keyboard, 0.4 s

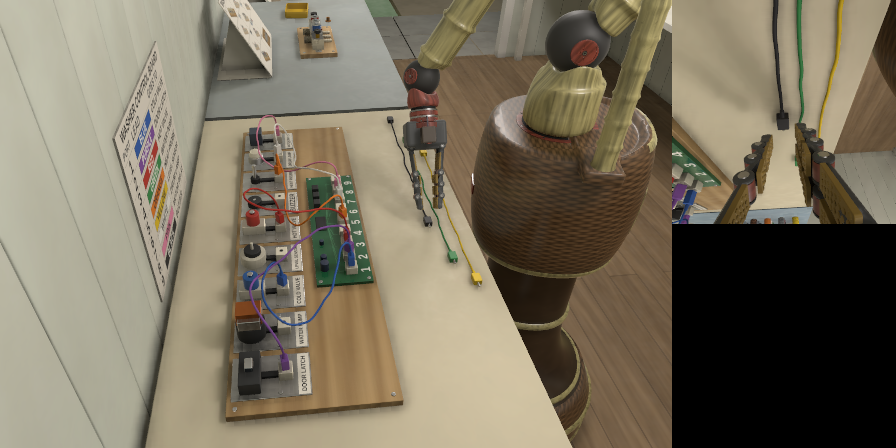R 201 750 1039, 5 82 -57, 100 -1 8, 27. Base. Camera 807, -1 62 79, 100 1 0

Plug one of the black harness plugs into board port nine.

> a6 f20 s2 i1 q1 l8
